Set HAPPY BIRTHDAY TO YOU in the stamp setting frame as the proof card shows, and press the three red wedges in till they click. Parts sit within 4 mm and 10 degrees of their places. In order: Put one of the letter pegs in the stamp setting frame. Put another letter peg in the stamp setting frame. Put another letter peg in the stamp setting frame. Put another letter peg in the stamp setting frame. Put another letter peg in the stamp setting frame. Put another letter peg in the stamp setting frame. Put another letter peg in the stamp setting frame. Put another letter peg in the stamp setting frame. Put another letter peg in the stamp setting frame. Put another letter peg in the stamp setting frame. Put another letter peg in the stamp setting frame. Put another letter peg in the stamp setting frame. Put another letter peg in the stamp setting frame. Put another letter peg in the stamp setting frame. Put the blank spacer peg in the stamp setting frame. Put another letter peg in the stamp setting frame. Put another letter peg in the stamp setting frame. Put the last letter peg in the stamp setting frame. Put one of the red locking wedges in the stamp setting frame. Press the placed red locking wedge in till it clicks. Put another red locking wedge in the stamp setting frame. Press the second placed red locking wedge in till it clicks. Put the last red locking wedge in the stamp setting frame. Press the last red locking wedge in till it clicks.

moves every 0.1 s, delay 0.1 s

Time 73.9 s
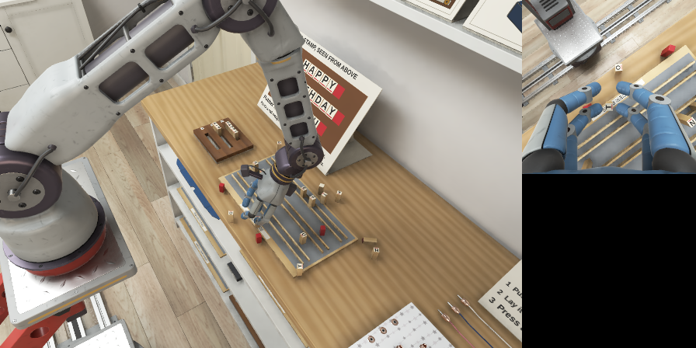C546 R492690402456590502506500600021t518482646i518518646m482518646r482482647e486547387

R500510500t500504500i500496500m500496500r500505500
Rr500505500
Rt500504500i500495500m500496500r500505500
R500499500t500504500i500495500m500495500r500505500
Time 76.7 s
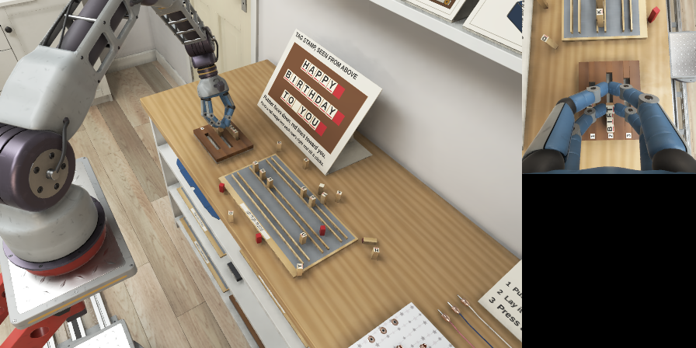C546 R467687489523590463415500448000t518494645i518504645m482513646r482490646e432565449

hold
hold
hold
R500501501499501502500
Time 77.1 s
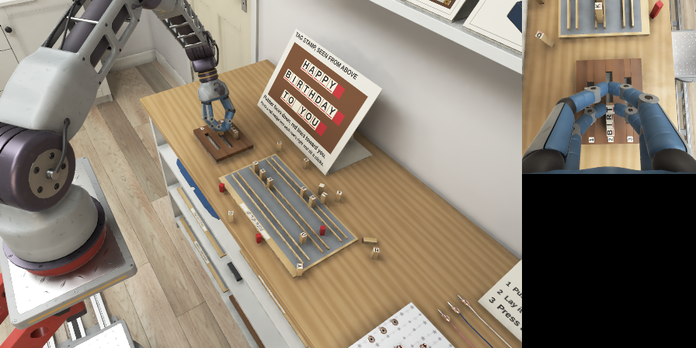C546 R467689489523590463415501448000t518494645i518504645m482513646r482490646e432565449

R500503501498501503500
R500506501
R500508500
R499509501501501498500
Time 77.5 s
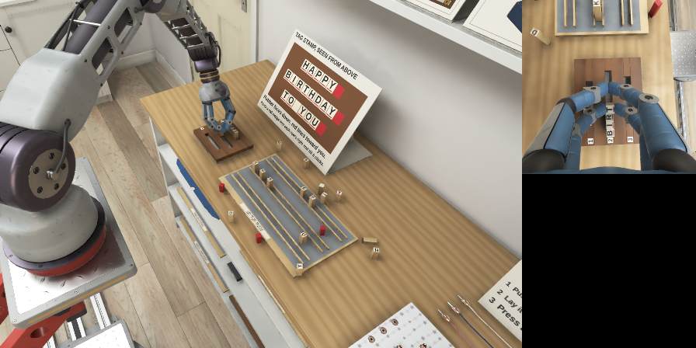C546 R467691489521590461414497449000t518494645i518504645m482513646r482490646e433568450

R498508501502501497500
R497505501502500497500
R499504500
hold
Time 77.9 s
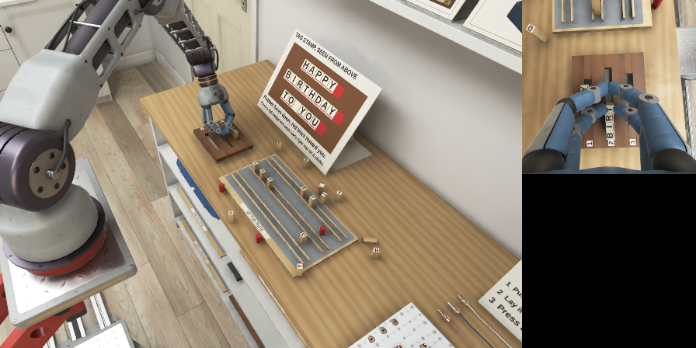C546 R466693490524590463414502449000t518494645i518504645m482513646r482490646e432569451

hold
hold
R499500500501500498500t500509496i500486493m500484493r500516493
R499500500502500497500t500502498i500496497m500491497r500507497
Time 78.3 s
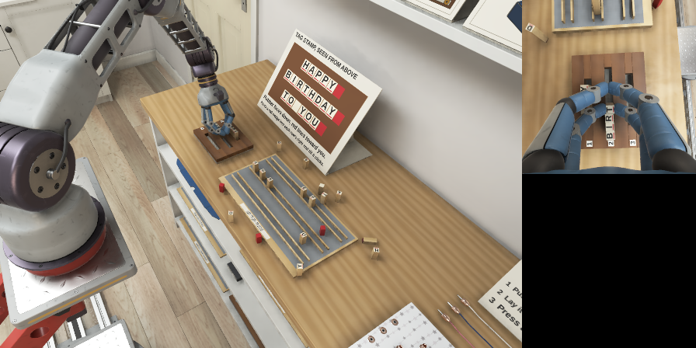C546 R466693490524590463414503449000t518494645i518505645m482513646r482490646e432569451

R498499499502500496500t500493500i500508500m500501500r500498500
R498499499503500496500t500490501i500512501m500503501r500494501
R499499500502499497500m500504501r500494501
R500497500t500497501i500505501m500502500r500497500
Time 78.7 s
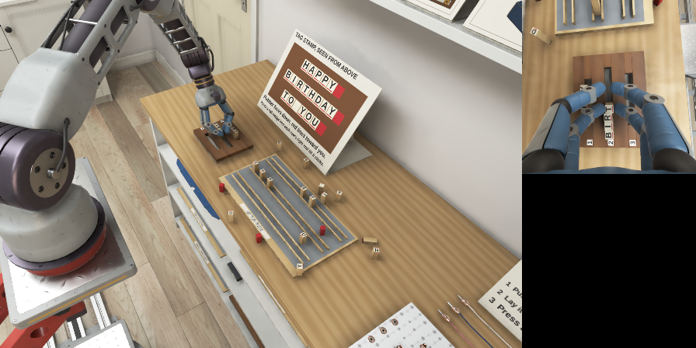C546 R465693489529590467414509449013t518485646i518514646m482515647r482484647e430566450

R501490500498500503500t500496500i500504500m500503500r500497500
R502483501496501506500t500497500i500503500
R505483500497502505500
R506487495499503502500
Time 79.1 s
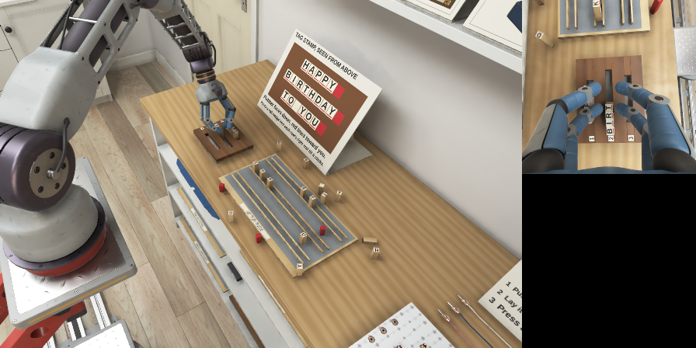C546 R466688489524590463413503450020t518482646i518518646m482518647r482482647e432564449

R515492482499509501500
R526496471500516500500
R537497459500523500500
R542496452500527500500
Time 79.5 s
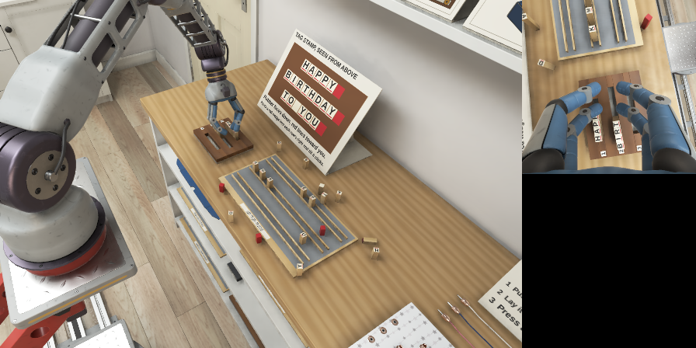C546 R476685478515590459405502469021t518481646i518518646m482518647r482482647e441561444

R546497448500529501500
R545496448500529500500
R546497448499529500500
R545498448499529500500
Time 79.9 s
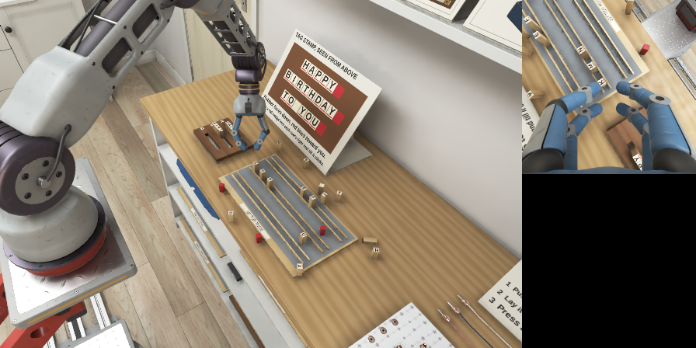C546 R494684456497590456401502510021t518481646i518518646m482518647r482482647e459558432

R546498449500529500500
R545498449500529500500
R546499449500529500500
R546501449500529500500
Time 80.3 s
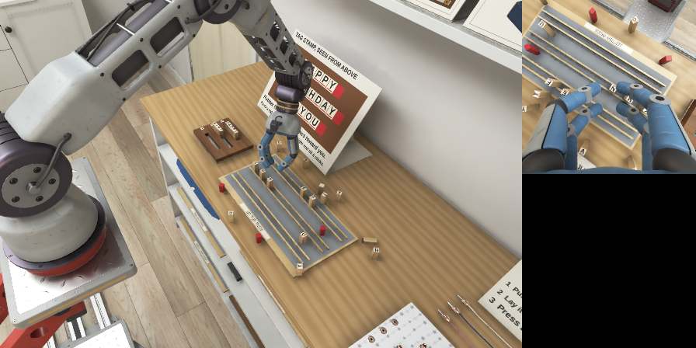C546 R512683435479590462414501551021t518481646i518518646m482518647r482482647e476559416

R546501450500529500500
R546501450500529500500
R546502450500529500500
R547502450500529500500
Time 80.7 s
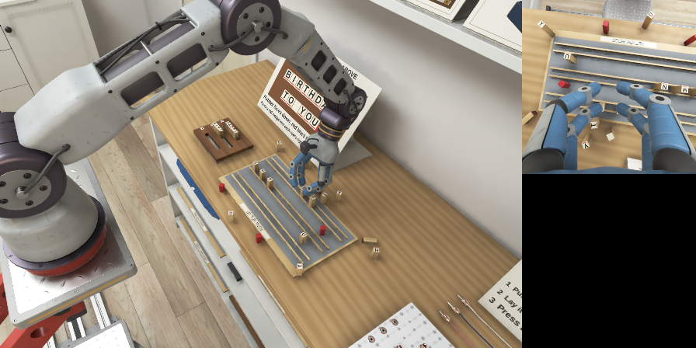C546 R531683415465590474442501582021t518481646i518518646m482518647r482482647e490565398

R547504450500529500500
R547503450500529500500
R546504450500529500500
R545504451500528499500
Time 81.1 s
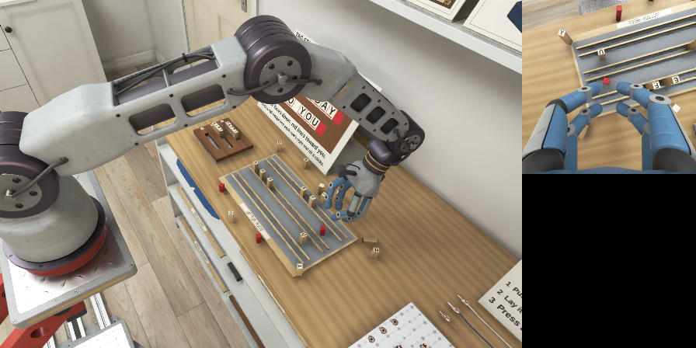C546 R550685394457590491481500598021t518481646i518518646m482518647r482482647e501577379

R540504457500525499500
R533504466500520500500
R521506479500513500500
R510507489500506500500
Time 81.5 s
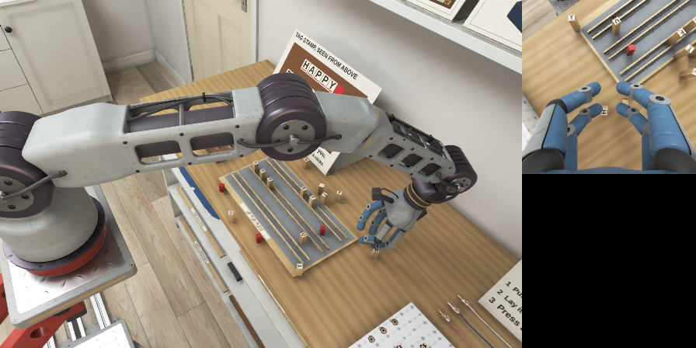C546 R564686380456590504510500599021t518481646i518518646m482518647r482482647e506592366

R503504497500502499500
hold
hold
hold
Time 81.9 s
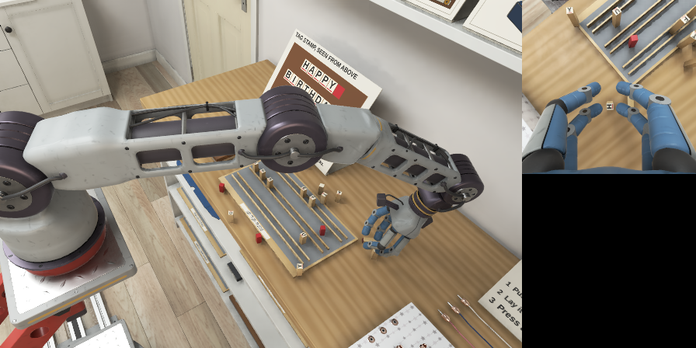C546 R565687379457590505512500599021t518481646i518518646m482518647r482482647e506593365

R501508500
R502516501
R501519501
R500515501t500501500i500499500m500498500r500502500
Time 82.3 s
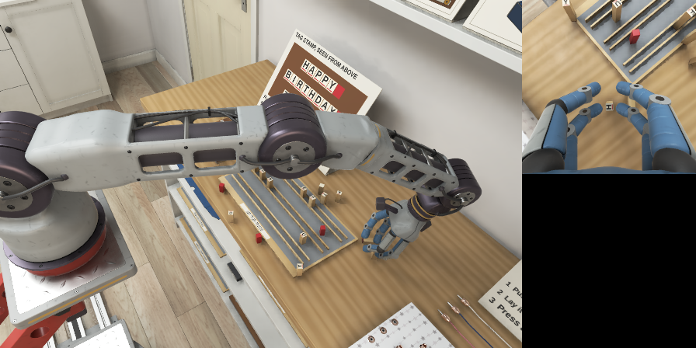C546 R565692379457590505512500599021t518481646i518518646m482518647r482482647e506599365

R500509500500500500500t500505500i500496500m500495500r500505500
R500505500r500505500
Rt500505500i500496500m500495500r500505500
R500499500t500505500i500496500m500495500r500505500
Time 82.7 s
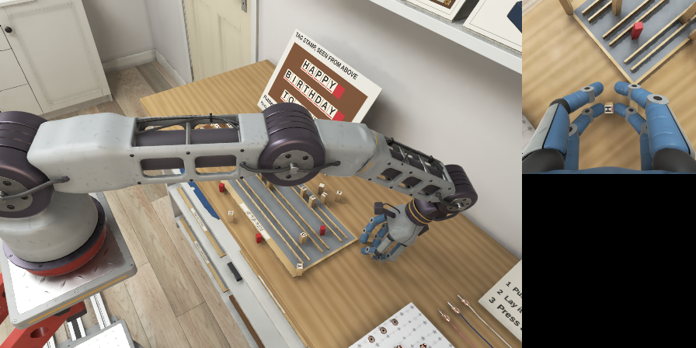C546 R565695379457590505512500599012t518486646i518515646m482514647r482486647e506602365

R500492500t500504500i500496500m500495500r500502500
R500483500t500505500i500496500m500500499r500500499
R498475502500499500500t500505500i500496500m500500499r500500499
R495471506500497500500i500496500
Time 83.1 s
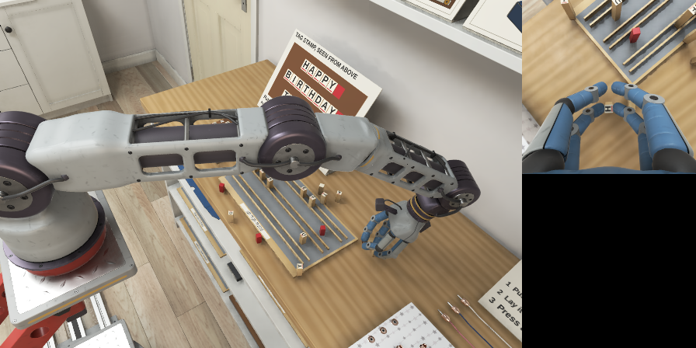C546 R565689379457590505512500599002t518492646i518510646m482513647r482486647e506595366

R485475516500490500500t500504500i500496500
R475481526500484500500i500496500
R463488537500477501500t500501499i500498499m500498499r500503499
R457493544500473501500t500505497i500492496m500491497r500509497
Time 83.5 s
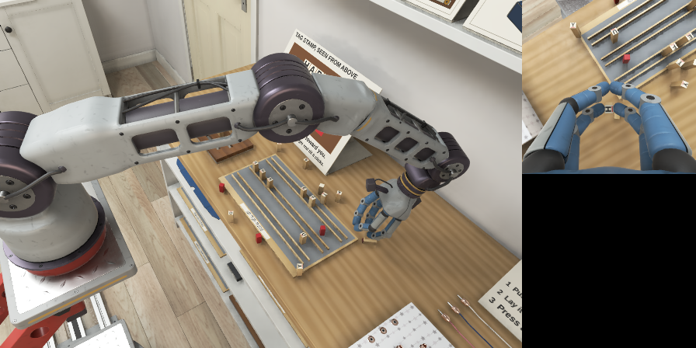C546 R555681389457590496491500600000t518494647i518508647m482513647r482486647e502578374

R454496548500471500500t500510495i500486493m500484494r500516494
R454496548500470500500t500513493i500482490m500480491r500520491
R454496548500470500500
R455497549500471500500i500482491
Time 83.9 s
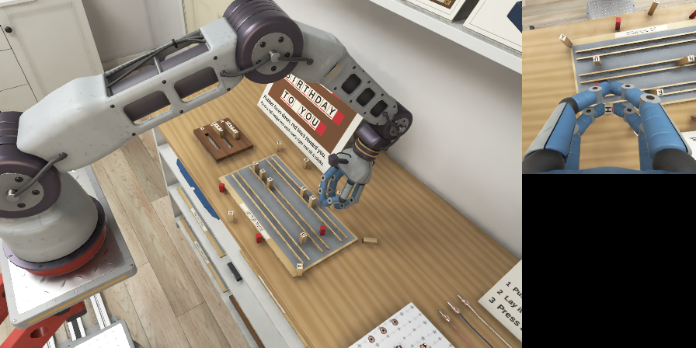C546 R536679409462590478450500587000t518496646i518507646m482511646r482488646e493564393

R455497549500471500500
R455498549500471501500
R455499548499471501500
R455500548500471500500
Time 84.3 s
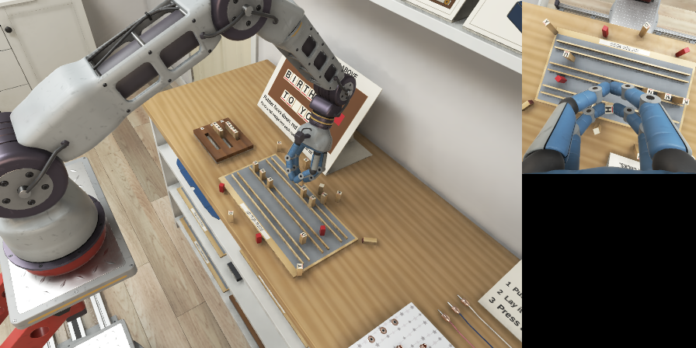C546 R518678429475590464419500558000t518496646i518507646m482511646r482488646e479557411

R455501549500471500500
R455501550500471500500
R456502550500470501500
R456502550500470501500
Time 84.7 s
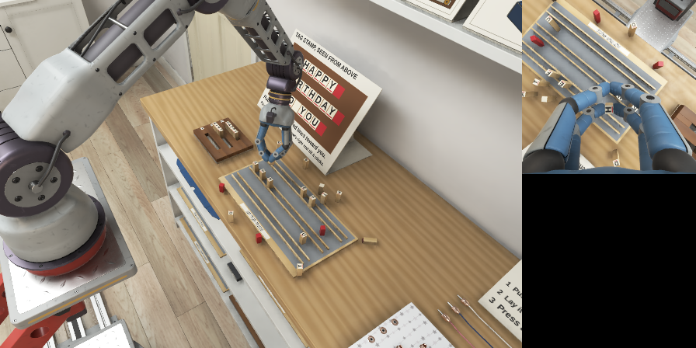C546 R500679449492590457402500519000t518496646i518507646m482511646r482488646e463555427

R456503550500471500500
R455503550500471500500
R455503550501471500500
R456504549501472500500
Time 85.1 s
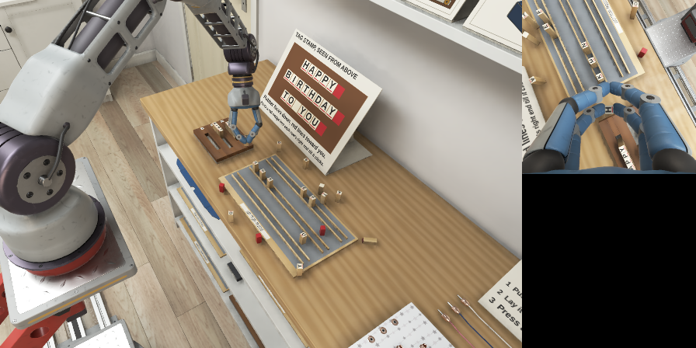C546 R482680470510590457403500477000t518496646i518507646m482511646r482488646e446556439

R461504543500475500500
R469504535500480500500
R481505522500487500500
R490508511500494501500
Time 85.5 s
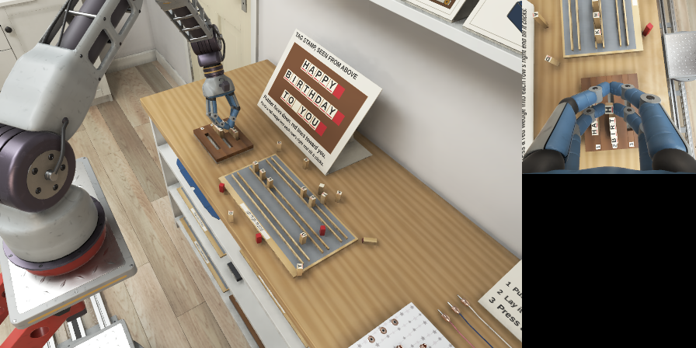C546 R469682485523590462414500450000t518496646i518507646m482511646r482488646e434559446

R498513504501498501500
R499516501
R500514499
R500509500
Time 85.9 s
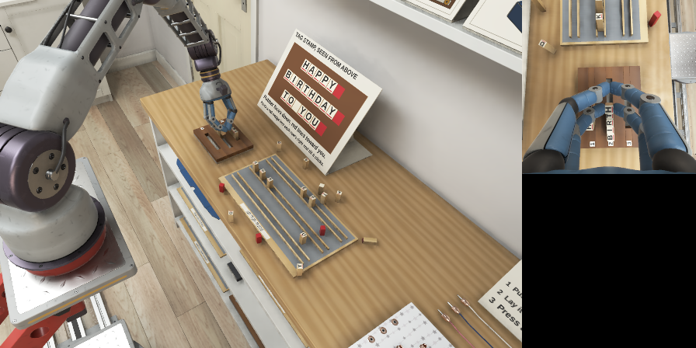C546 R468688486523590463415500448000t518496646i518507646m482511646r482488646e434563448

hold
hold
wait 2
R499502500
R499504500
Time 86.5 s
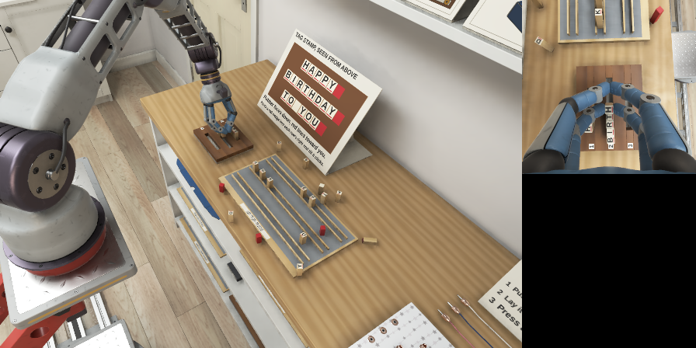C546 R468689486523590463415500448000t518496646i518507646m482511646r482488646e434564448

R499506500
R499507500
R498508501501500498500
R498507501502500497500
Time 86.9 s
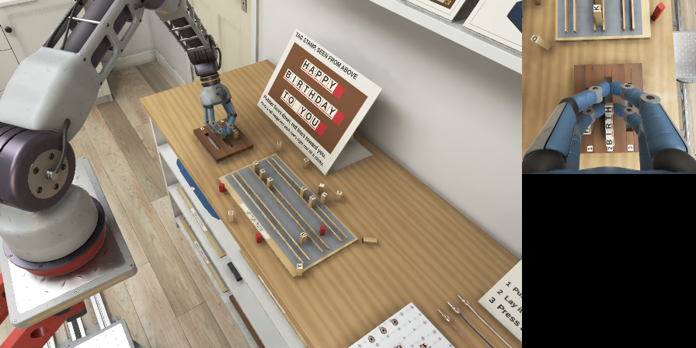C546 R468691486523590463415500448000t518496646i518507646m482511646r482488646e434566449

R498505501502500497500
R499504500501500498500
hold
hold
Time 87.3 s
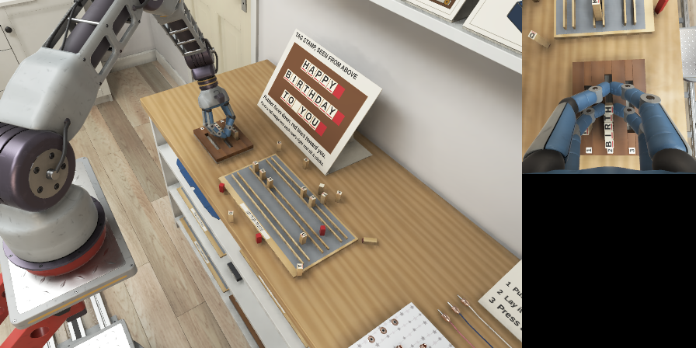C546 R467693487526590465415505448000t518496646i518507646m482511646r482488646e433566450

hold
R500500500501500499500t500509495i500485492m500484492r500517492
R500500500502500497500t500501498i500495496m500492496r500509496
R499499500502500496500t500491500i500506500m500502499r500499499
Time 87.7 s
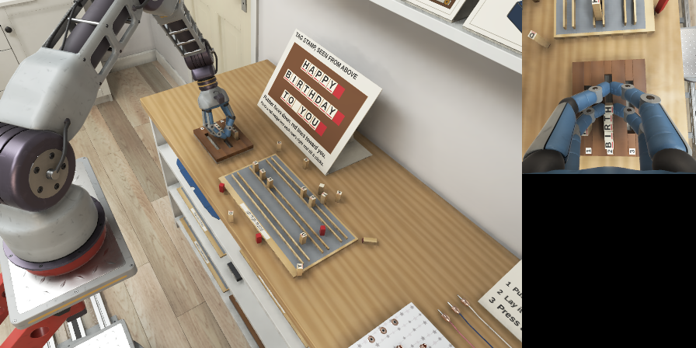C546 R467693486527590466415506448000t518496646i518507645m482511646r482488646e432566450

R499499500503500496500t500488501i500510501m500505500r500496500
R500499500502500497500m500505501r500495501
R500497500t500496501i500505501m500502501r500497501
R500490500498500503500t500497501i500505501m500503501r500496501
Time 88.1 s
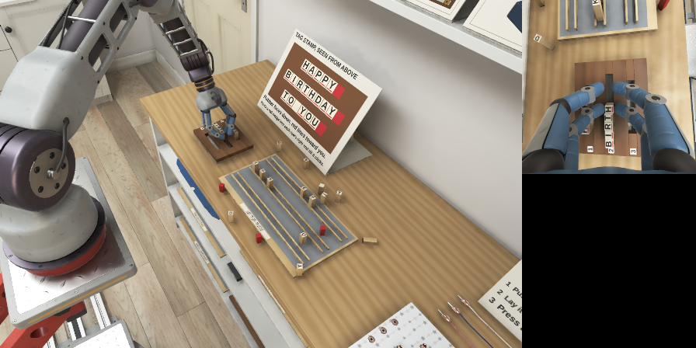C546 R468693487532589468415512449015t518484646i518515646m482516646r482484646e431564449

R501483500496500506500r500498500
R504483500497498505500t500498500
R508486499498495502500i500501500m500501500
R522489496499487501500
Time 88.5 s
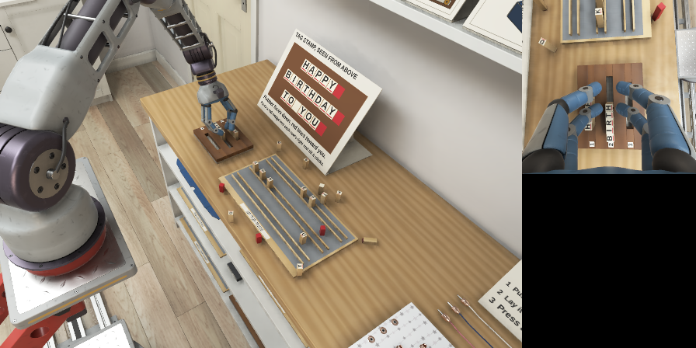C546 R468687486527590466416505446020t518482647i518518647m482518647r482482647e432561447

R538492494499478501500
R552493491499469501500
R561495490499462501500
R565499489499459501500
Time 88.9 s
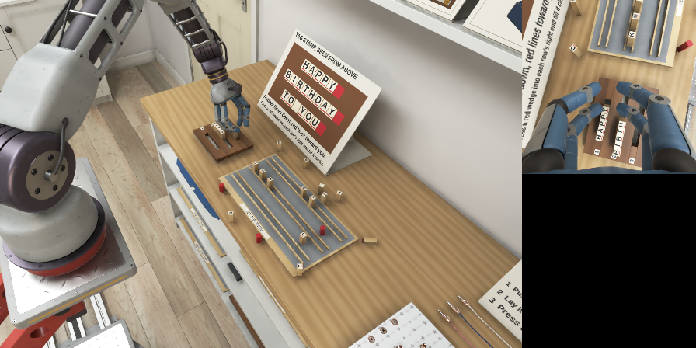C546 R485684484536590475439503421021t518482647i518519647m482519647r482482647e441555441

R564503489499459501500
R555506491499464500500
R545507493499471500500
R528508496499482500500
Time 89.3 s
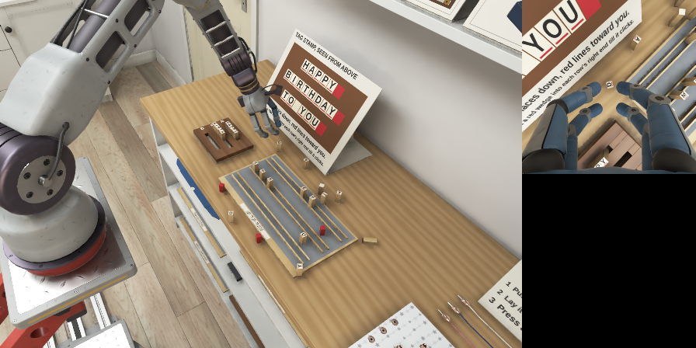C546 R510685480543590496489501401021t518482647i518519647m482519647r482482647e454554433

R515508497500491499500
R504505499
R501502500500499500500
hold
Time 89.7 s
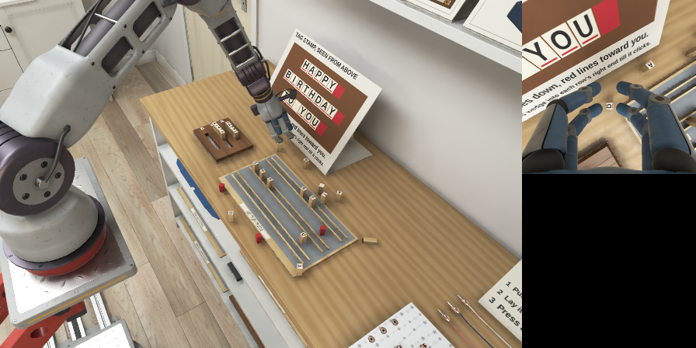C546 R516687479544590501502500400021t518482647i518519647m482519647r482482647e457556432

hold
R499508499
R499516499
R499519499
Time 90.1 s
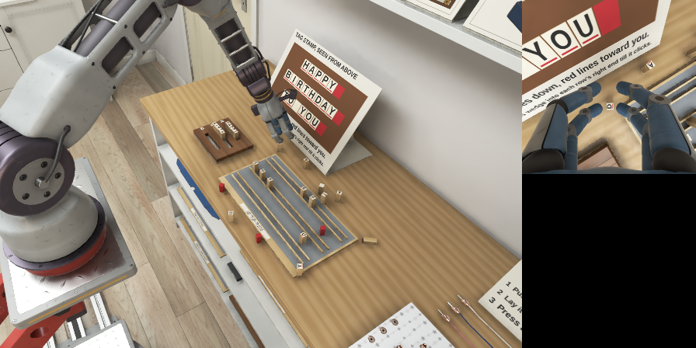C546 R516690479543590501502500400021t518482647i518519647m482519647r482482647e457558433

R500515500t500502500i500498500m500498500r500502500
R500509501t500505500i500495500m500495500r500505500
R500504500t500505500m500495500r500505500
Rt500505500i500495500m500494500r500505500
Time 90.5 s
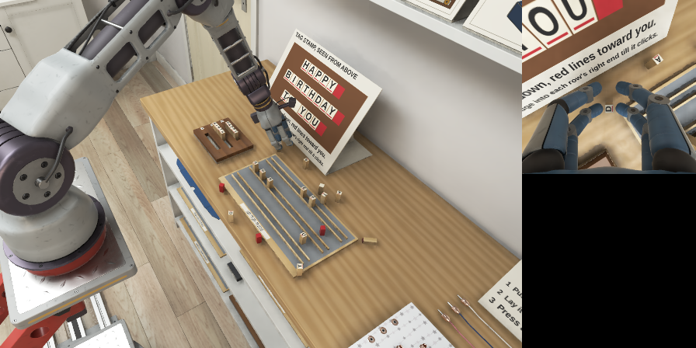C546 R516695479544590501502500400015t518485647i518516647m482516647r482484647e458561434

R500499500t500505500i500495500m500494500r500505500
R500492500t500505500i500495500m500497500r500502500
R500484500t500505500i500495500m500500499r500500499
R498475501500502500500t500505500i500495500
